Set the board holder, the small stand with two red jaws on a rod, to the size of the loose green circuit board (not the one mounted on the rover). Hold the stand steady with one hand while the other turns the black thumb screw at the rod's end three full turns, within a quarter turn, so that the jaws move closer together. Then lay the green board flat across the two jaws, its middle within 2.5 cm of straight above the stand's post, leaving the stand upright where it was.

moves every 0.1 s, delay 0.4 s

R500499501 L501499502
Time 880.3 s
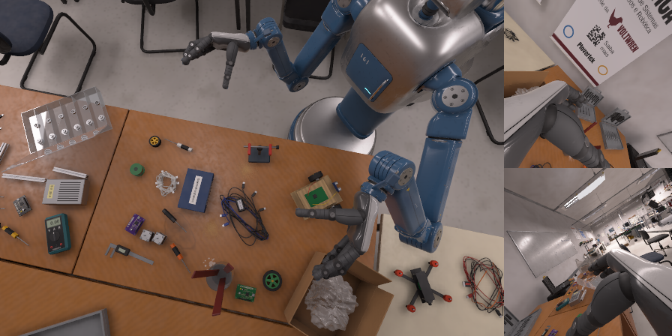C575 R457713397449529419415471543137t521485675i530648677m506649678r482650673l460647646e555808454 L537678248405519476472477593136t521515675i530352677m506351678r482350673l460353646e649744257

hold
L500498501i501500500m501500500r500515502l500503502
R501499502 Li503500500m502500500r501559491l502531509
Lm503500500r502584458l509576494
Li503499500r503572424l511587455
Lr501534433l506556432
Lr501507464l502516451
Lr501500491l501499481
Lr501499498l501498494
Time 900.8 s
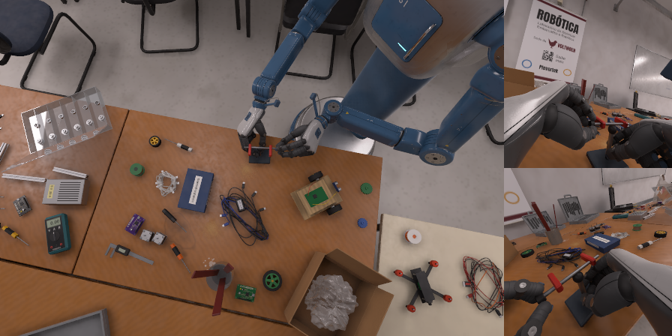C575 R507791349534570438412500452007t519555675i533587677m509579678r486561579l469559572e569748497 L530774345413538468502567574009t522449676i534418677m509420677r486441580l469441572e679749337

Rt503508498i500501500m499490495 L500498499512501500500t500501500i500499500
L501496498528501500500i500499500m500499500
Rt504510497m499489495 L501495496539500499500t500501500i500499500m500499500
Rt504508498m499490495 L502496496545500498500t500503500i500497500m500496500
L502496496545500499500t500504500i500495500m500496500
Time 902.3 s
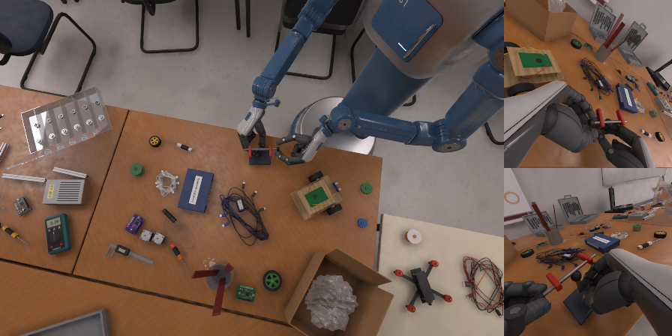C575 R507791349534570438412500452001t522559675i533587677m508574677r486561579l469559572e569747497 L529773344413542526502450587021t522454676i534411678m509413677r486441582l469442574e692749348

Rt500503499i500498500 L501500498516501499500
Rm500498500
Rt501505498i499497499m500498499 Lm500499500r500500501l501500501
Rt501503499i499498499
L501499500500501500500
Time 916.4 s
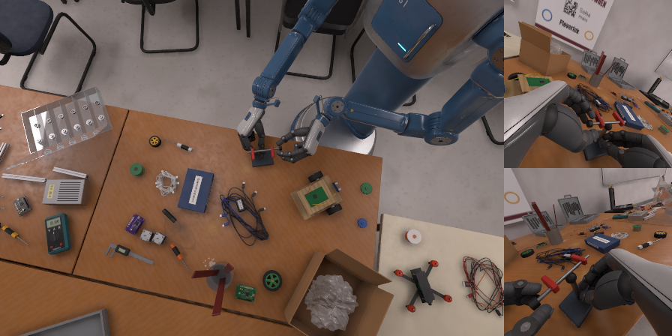C575 R507791349534570438412500452000t522559677i534578678m509574678r486557593l470556585e569748497 L530774345413549497493493599024t521456676i534411678m509411678r486442586l469443579e690750359

Rt500503499r500500497l501500497 Lr500501502
Rt500499500i500502500m500501500r500500498 Ll500499501
Rt500490501i500508501m500509501r500500501l501500501
Rt499482501i502516502m500513501r500500503l500500503
Rt499482500i500514500m500516500
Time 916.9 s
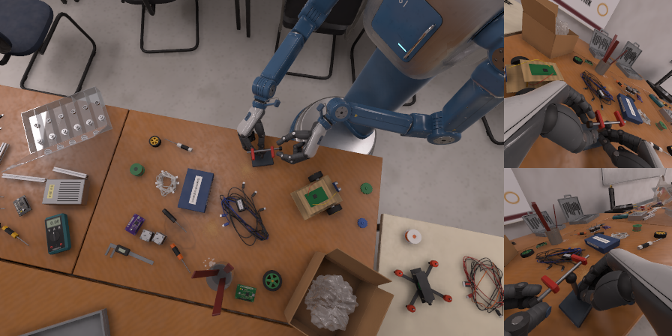C575 R507791349534570438412500452000t522561676i533576678m509574678r486557591l470556582e569748497 L531774344413549503493480598025t521457676i533410678m509411678r486442593l470445583e691750359

Rr500500503
hold
Rm500502500
hold
R501499500497500498500
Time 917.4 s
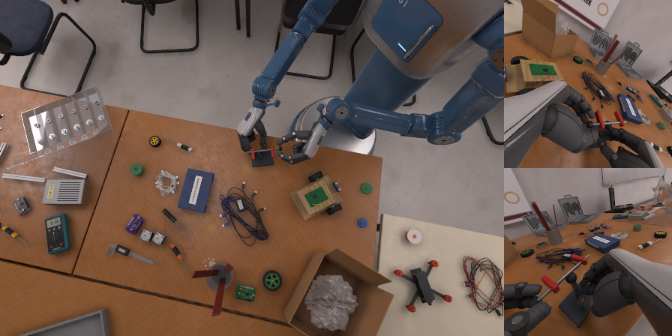C575 R507791349534570438412500452025t521544677i534591678m509588678r486557593l470556584e569748497 L531774344413549503493480598025t521457676i533410678m509411678r486443594l470445584e691750359

R501500499492500496500
R502501498489500495500
R503501497488500493500
R504500495489500494500
R504500495491500496500
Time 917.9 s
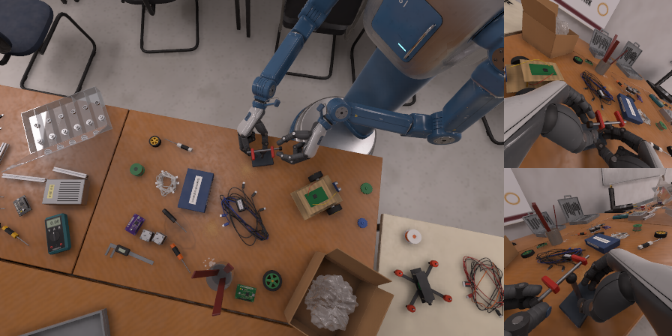C575 R507791348535568435412500452030t521541676i533592678m509592678r486557594l470556584e568747498 L531774344413549503493480598025t521457676i533410678m509411678r486443594l470445584e691750359

R505499495495500497500
R504498496
R503498497
hold
hold
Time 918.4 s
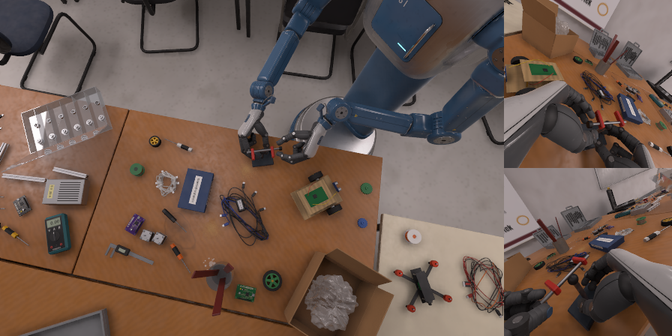C575 R509791345541551424412500452030t521541676i533592678m509592678r486557594l470556584e561744502 L531774344413549503493480598025t521457676i533410678m509411678r486443594l470445584e691750359

Rt500502500i500499500m500497500
Rt500504500i500496500m500495500
Rm500495500
Rt500504500i500496500m500495500
Rt500503500i500496500m500495500
Rt500503500i500496500m500495500
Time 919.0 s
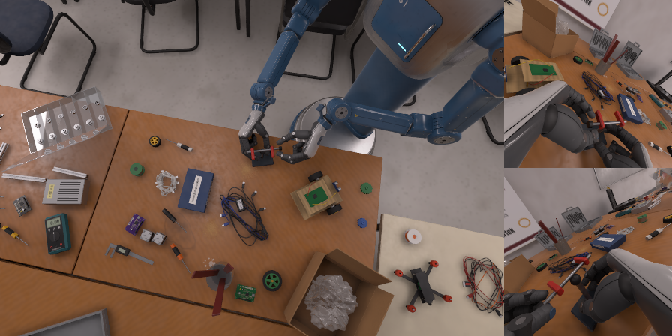C575 R510790344542550424412500452029t521542676i533592678m509591678r486557594l470556584e561744501 L531774344413549503493480598025t521457676i533410678m509411678r486443594l470445584e691750359

Rt500503500i500496500m500495500
Rt500503500i500496500m500495500
Rt500500501i500496500m500495500
Rt500498500i500496500m500500499
Ri500495500m500500499
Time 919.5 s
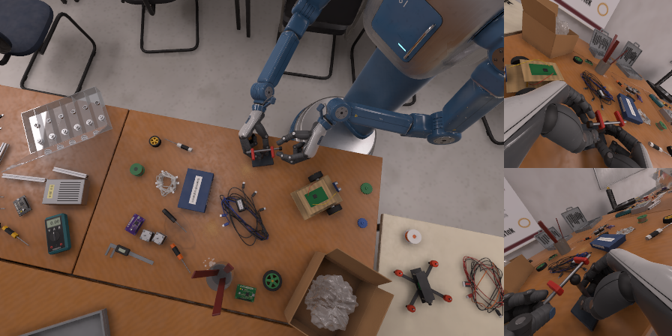C575 R510790344542550424412500452016t521547676i533585678m509583678r486557594l470556584e561744501 L531774344413549503493480598025t521457676i533410678m509411678r486443594l470445584e691750359

Ri500495500
Ri500495500
Rt500502500i500499500
Rt501509498i499497498m500496498r500500498l500500498
Rt501515496i498494497m500493497r500500496l501500496
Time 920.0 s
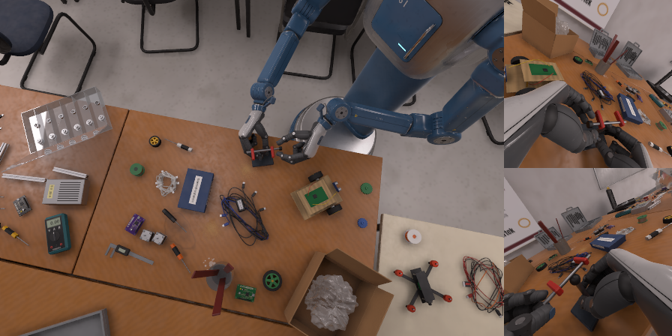C575 R510790344542550424412500452013t521546677i534579678m509581678r486557594l470556584e561744501 L531774344413549503493480598025t521457676i533410678m509411678r486443594l470445584e691750359

Rt501514496r500500496
Rt501513496i499493497m499493497r500500496l501501496
Rt501513496r500500496l501501496
Rt501514496m499492497r500500496
Ri498493498r499501496l500501497
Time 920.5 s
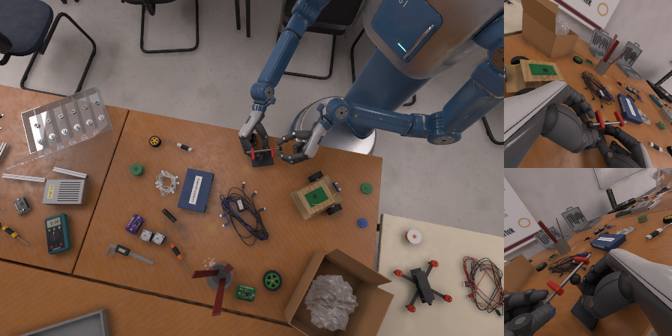C575 R510791344542550424412500452008t521550676i533577678m509580677r486557591l470556581e561744501 L531774344413549503493480598025t521457676i533410678m509411678r486443594l470445584e691750359

Rr499501496l500501497
Rt501515496r499501496l500501497
R501498501500501500500t501515495r500501496l500501497 L501499501502499500500m500499500
R500499502500502500500 L502498501508498501500
R499499503500503500500r500502498l500501498 L503498500516498501500
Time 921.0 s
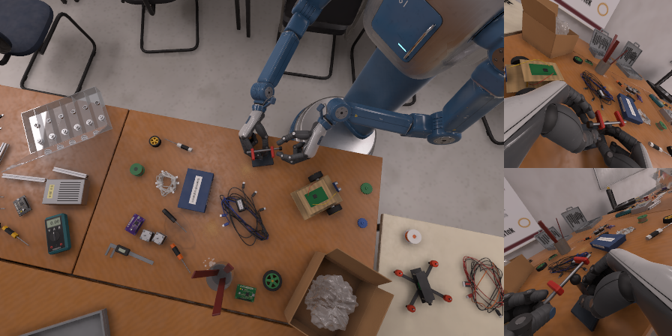C575 R510791344542550424412500452008t521550676i533577678m509579678r486558585l470558576e561744501 L531774344413549503493480598025t521457676i533410678m509411678r486443594l470445584e691750359

R499499504500504500500 L501499499523501502500e501499487
R499499505500505500500 L499500497528504502500
R498498505500505500500m500492496r499502499 L498501496529505502500e500497464
R498499505499505500500 L498500497528506501500
R498499505499505500500 L498500497526506500500
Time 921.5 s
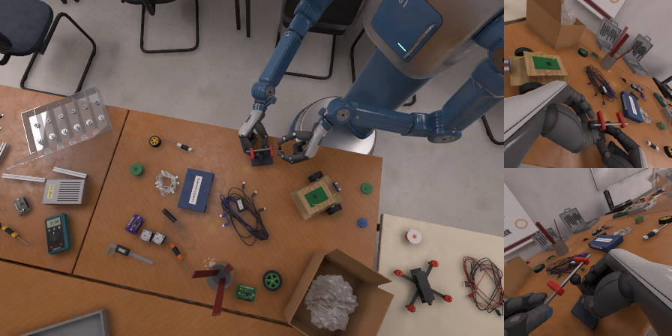C575 R509790345538550423410500456007t521550676i533577678m509580678r486559580l469559572e566746501 L531773345412545512492459591025t521457676i533410678m509410678r486443594l470445584e691750358

R498498505500504500500 L498500498523506500500
R500498504500503500500 L499500499517505500500e498493469
R499499503 L500499498511503500500
R500499501500501500500 L501500499506502500500
hold
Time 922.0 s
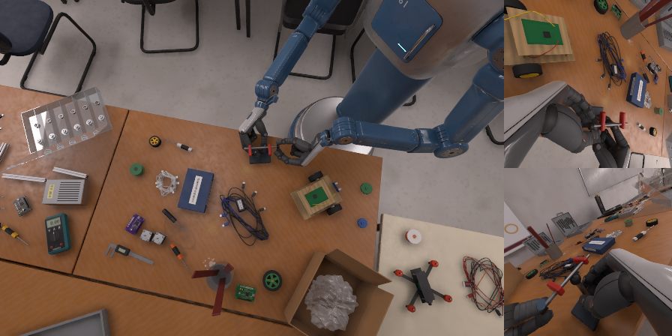C575 R507790348532550419407500464007t521550676i533577678m509580678r485561580l469559572e576748499 L529774345413529539499419559026t521457676i533410678m509410678r486443594l470445584e691748342

hold
hold
L500499503500498500500
L501499505500495500500t500499500i500502500m500501500
L501499505t500496500i500505500m500505500
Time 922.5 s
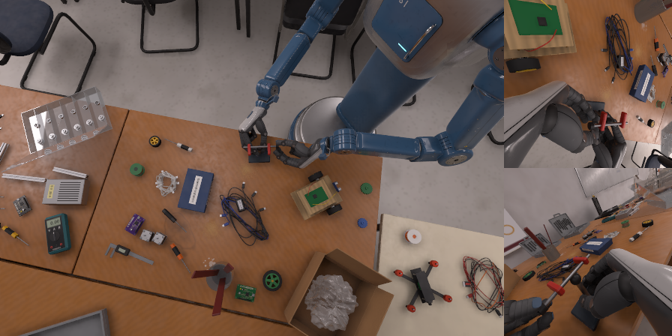C575 R506791348530550419406500465007t521550676i533577678m509580678r485561580l469559572e578749499 L529773345414524544501413550026t521457676i533410678m509410678r486443594l470445584e692747336

L501499503500498500500i500505500
Lt500496500i500505500m500505500
Lt500496500i500504500m500505500
hold
Lt500501500m500500499
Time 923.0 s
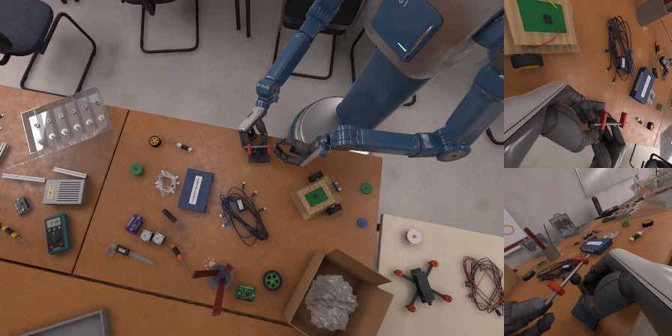C575 R506791348530550419406500465007t521550676i533577678m509580677r485561580l469559572e578749499 L529773346412525540498413550019t521454676i533414678m509414678r486443594l470445584e692748341

Lt500496499i500503499m500501499r500500498l501500499
Lt501492497i499505498m500503498r500500496l501499496
Lr500500496
L501499500498500500500t500495498r500500496l501499496
L501498501488500499500t500494498i499505498r500500496l501499497
L501497502477500499500t501491498i499506498m499503499r500500496l501499497
L500497504470499499500t501489497m499504498r500499496l500499497e496506532
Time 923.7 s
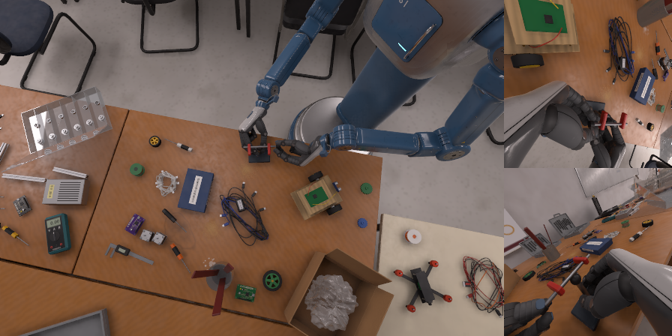C575 R506791348530550419406500465007t521550676i533577678m509580677r485561580l469559572e578749499 L529773346412525540498413550011t522450676i534417678m509418677r486443591l470444582e691748342

L500497505467499499500t501487496i499507498r500499496l500499497e496506536
L501498505466499499500t501486496m500505498r499499496l500499497e497505533
L500498505465498499500i499508497r499499496l500499497e496503518
L500499505464498499500i498509497m500505498e491501494
L500500506463499500500t500486496r500498498l500499498e487500479
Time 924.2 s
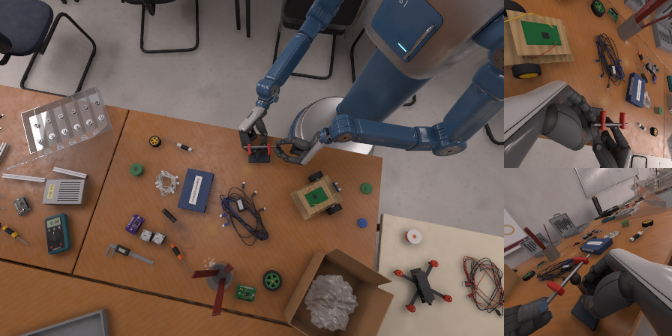C575 R506791348530550419406500465007t521550676i533577678m509580677r485561580l469559572e578749499 L529773346413539529497436577010t522449676i533418678m508419677r486442585l470443577e690750352

L500501505461500500500m500506498e486502485
L500501506460500499500e486503495
L500502506459500499500r499498499e484502496
L500503506458500500500e482501492
L500503505460500500500t500488496e480501489
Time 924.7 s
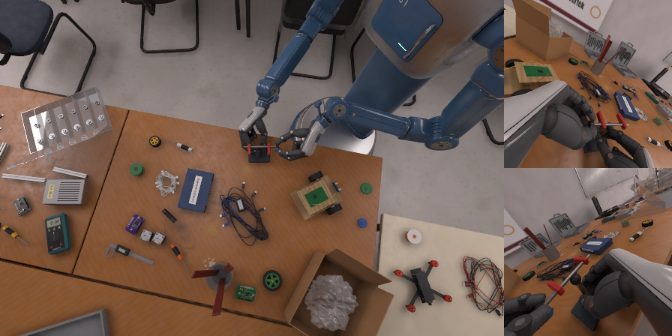C575 R506791348530550419406500465007t521550676i533577678m509580677r485561580l469559572e578749499 L529773347414551497496500600009t522449676i534418678m509419677r486441581l469441573e686751350

L500503504465500499500
L500503502472500499500t500492497i499506498m500503498
L501502501483501500500t500497500i500501500m500501500
Lt501500500i500499500m500499500
L501498499512501501500t500501500
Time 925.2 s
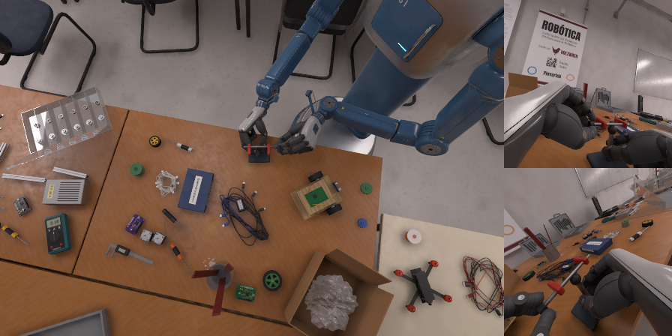C575 R506791348530550419406500465007t521550676i533577678m509580677r485561580l469559572e578749499 L529774348415536462497569572009t522449676i533418678m509419677r485439580l469441572e677751347

Rt503515495m499491496 L500496498528500501500i500499500m500499500
L501496497540500501500t500501500i500499500m500499500
L502496496546500501500t500503500i500497500m500496500
L502496496544500501500t500505500i499494499m500494500r500501502l500501502
L502496496541500501500i499494499m500494500r500500505l501503507e516499516
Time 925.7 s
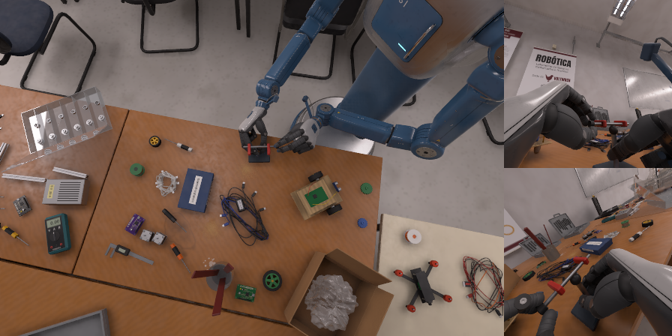C575 R506791348530550419406500465007t521550676i533577678m509580677r485561580l469559572e578749499 L528774347415533460497575566012t522451676i534416678m509418677r485439580l469441572e678751347

L502497495538500501500i500497500r501502505l500502505e516499529
L503497495535500501500r501503509l501504505e513499531
L503498496534500501500t500501501r500502507l501502504e506499512
L502499496533500501500i500501500r500501507l502502504e502499492
L501500495533500501500e499499481
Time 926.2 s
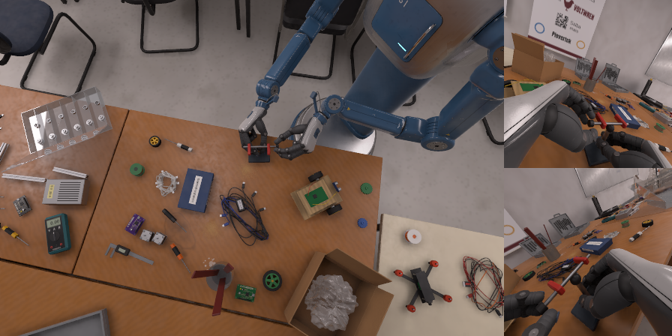C575 R506791348530550419406500465007t521550676i533577678m509579677r485561580l469559572e578749499 L528774347413550495497504600024t521455676i533410677m509411677r485440583l469443576e688751357

L502501496533501501500l500500502e500499474
L502501496533501501500r500501501l500499502e500498471
L502501497533501501500e500496469
L502500497526502500500l500499502
L502499498513502500500
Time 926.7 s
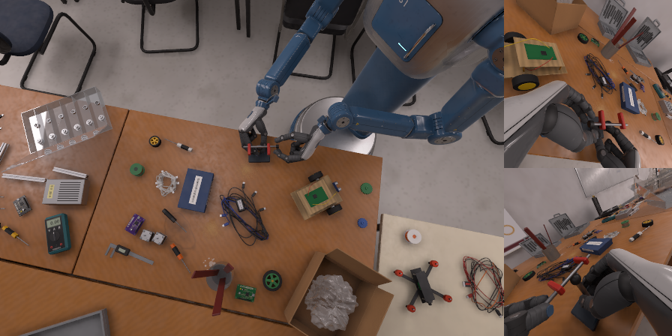C575 R506791348530550419406500465007t521550676i533576678m509579677r485561580l469559572e578749499 L528774346412540525497443582025t521457677i534410678m509410677r486442593l470446582e691750355

L501499499
hold
hold
Lt500496499i500503500m500502500
Lt500494499i500504500m500504500
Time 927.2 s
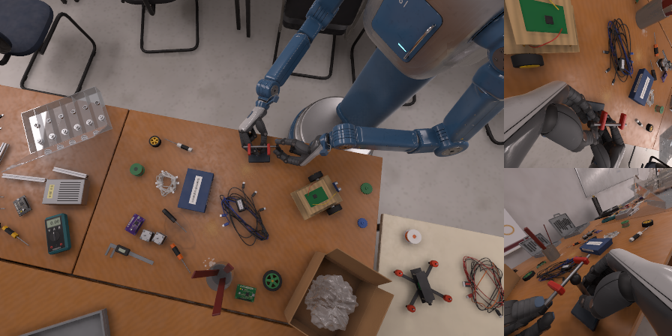C575 R506791348530550419406500465007t521550676i533576678m509579677r485561580l469559572e578749499 L528773346411524539498413550025t521457677i533410678m509410677r486443594l470445585e691749346

Lt500494500i500505500
Li500505500m500504500
Lt500497500i500504500m500504500
Lt500499499i500501499m500499500
Lt500495498i499502499m500500499r500499498l501500498
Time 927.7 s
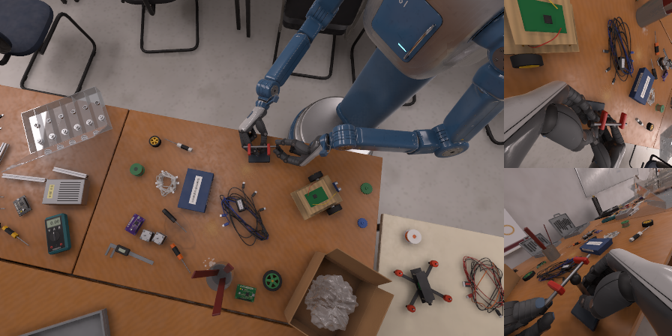C575 R506791348530550419406500465007t521550676i533577678m509579677r485561580l469559572e578749499 L528773346412525540498414550016t521452676i534414678m509414677r486443594l470444585e691749345

Lt501493498i499503499m500501499r500500496l501499496
L501499501495500500500r500500496
Rt502515496i499494498 L501498502485500499500r500500496l501499496
L501497503475500499500t500493498i499505498r500500496l501499497e496505529
L501497503469499499500t500491497i499506498m500502499r499500496l501499497
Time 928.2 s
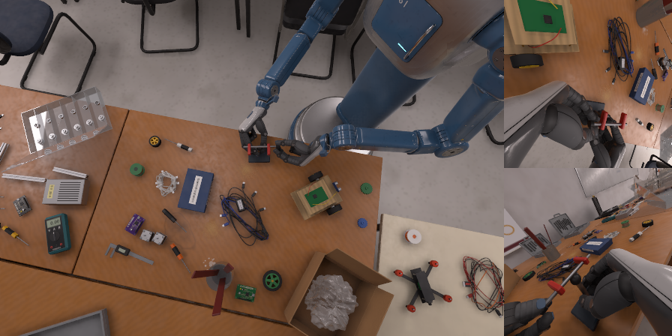C575 R506791348530550419406500465007t521550676i533577678m509579677r485561580l469559572e578749499 L528773346412525540498414550012t521449676i533416678m509416677r486443592l470444583e691749345

L500497504466498499500t500490497m500503499r499499496l500499497
L500498505466498499500t500488497i499507498r500499496l500500497e496501517
L500498505466499499500t500487496i499508498m500504499r500499496l500500497e494500487
L500499504465499500500t501486496i499509497m500505498r500499496l500499497e491501482
L500500504465499500500t501485496i498510497m499506498l500499497e491502495
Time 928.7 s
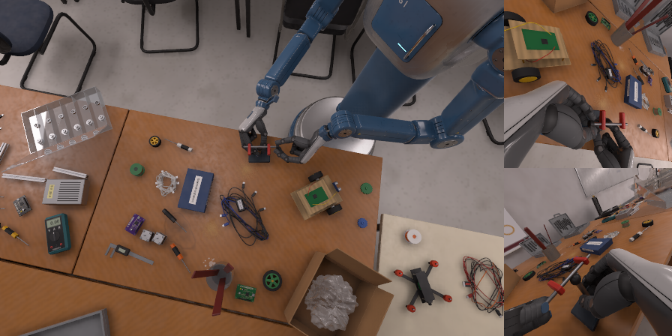C575 R507791348530550419406500465007t521550676i534577678m509579677r485561580l469559572e578749499 L529773346413542525497445584010t522448676i533416678m509418676r486443586l470442577e690750358

L500500505464499500500i498510497r499498498l500499498e491502502
L500500506462500499500e489502501
L500501506460500499500t501488496i499508498m500505498r499498499l500499499e486502496
L500502506459500500500t501491497i499507498m500504499r500498499e482502490
L500502505461500500500t501493497i499506498m501502499e481502487
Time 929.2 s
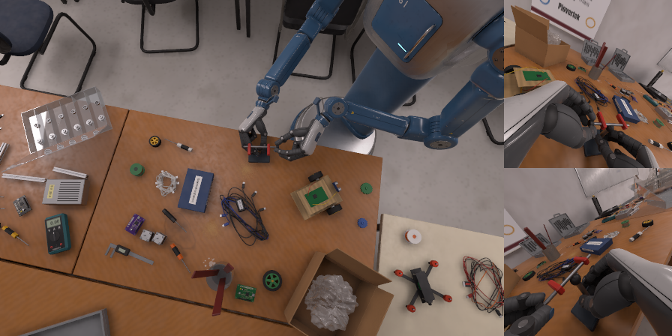C575 R506791348530550419406500465007t521550676i534576678m509579677r485561580l469559572e578749499 L529774347414550492496509600009t521447676i534416678m508418677r486441580l469441573e687751354

L500502504467500500500t500494498i499505498e482501486
L500502503475501500500t500496499i499503499m500501499e486500488
L500501501485501500500t500498500i500500501m499500500r500501500
L501499499498500500500t500499500i500499500m499499500
L501498499515500501500t500499500i500499500
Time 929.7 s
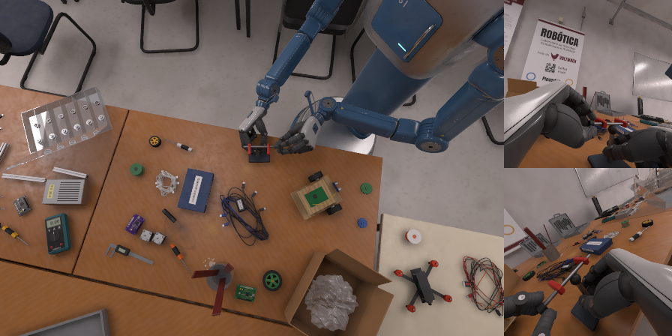C575 R506791348530550419406500465007t521549676i534576678m509579677r485561580l469559572e578749499 L529774348415535460497573569010t521449676i534417678m509418677r486439579l469440572e679752350

L501496498529501501500t500500499i500499499m500498500
L501495496539501501500t500501500i500498500
L502495496543500501500t500504500i500495500m500496500
L503495496542500502500t501508500i500494500m501494501r500501502l500501502
L502496496539500502500i500497500m501495501r500502508l501503508
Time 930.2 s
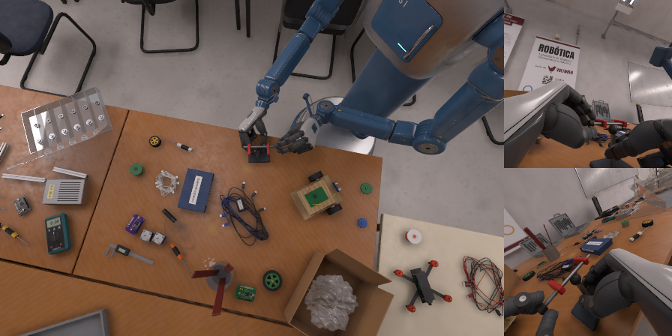C575 R506791348530550419406500465007t521550676i534576678m509579677r485561580l469559572e578749499 L528774348415537464497566575013t521450677i534415678m508417677r486440579l469440572e680752351

L502497495536500501500t500504500r500502507l501502505
L502498496535500500500l501502508
L502499496534500500500t500499500r500500503l501501506
L502499496534501501500r500500503
L502500496534501501500r500500503
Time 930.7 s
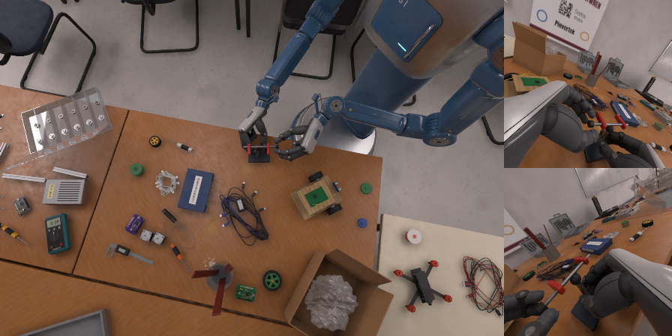C575 R506791348530550419406500465007t521550676i534576678m509579677r485561580l469559572e578749499 L528774347413549499496495600026t521458676i534410678m509411678r486442586l469443578e688751358

L502500496533501501500r500500503
L502501496532501500500r500500503l500501501
L502501496530502500500t500499500i500503500m500502500r500501503
L501500497521502500500t500495500i500506500m500505500e500497476
L501500498511501500500i500506500l501500500
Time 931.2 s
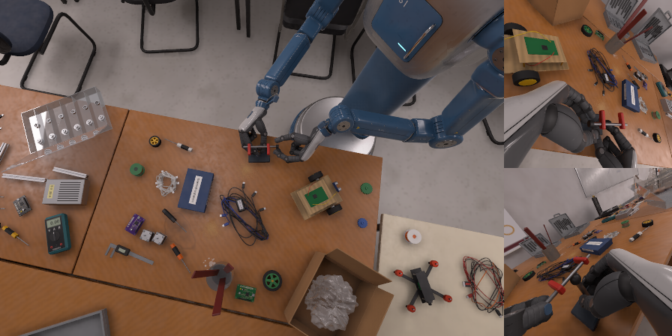C575 R506791348530550419406500465007t521550676i534576678m509579677r485561580l469559572e578749499 L528773347412537528497435576025t521457677i534410678m509411678r486442590l470444584e691750353

Lt500496500i500506500m500505500
L502500500t500496500i499502500m500504500
Lt500498499i499503499m500501499
Lt500494498i499505498m500502498r500499498l500499497
L501499501498500500500t501492497i499506498m500503498r500500496l501500496
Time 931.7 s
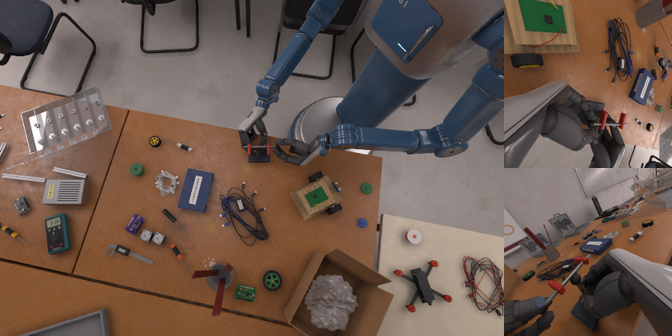C575 R506791348530550419406500465007t521550676i534576678m509579677r485561580l469559572e578749499 L528773346411525539498413550015t522452677i534415679m509416678r486443593l470445585e691749345

L501498502487500500500t501491498r500500496l501499496
L501497503475500499500t501492498i499506498m500503499r500500496l501499496e497503516
L501497504469499499500t500490497i499507497m499504498r500500496l501499496
L500497504466499499500t500488496i498508497r499500496e496504527
L500498504465499499500t501487495m499505497r499499496l500499497e496503525
